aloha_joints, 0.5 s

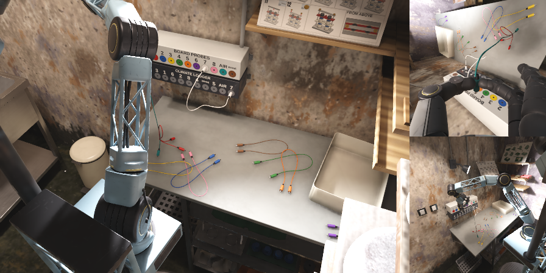R joints -17 34 44 77 -52 103 -40, 638 351 494, 21 -58 -79, -12 78 -61, 4, tips 0 -16 157, 30 94 176, 0 11 160, -30 95 176. Torso joints 596. Base. Camera -249 -486 1239, 59 37 -72, 52 -85 -2
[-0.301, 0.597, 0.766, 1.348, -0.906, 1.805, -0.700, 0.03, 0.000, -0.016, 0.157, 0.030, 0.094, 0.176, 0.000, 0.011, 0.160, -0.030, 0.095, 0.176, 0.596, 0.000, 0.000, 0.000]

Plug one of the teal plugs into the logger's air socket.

[-0.325, 0.573, 0.768, 1.224, -0.918, 1.917, -0.786, 0.00, 0.000, 0.001, 0.146, 0.030, 0.093, 0.177, 0.000, -0.018, 0.140, -0.030, 0.095, 0.176, 0.595, 0.000, 0.000, 0.000]
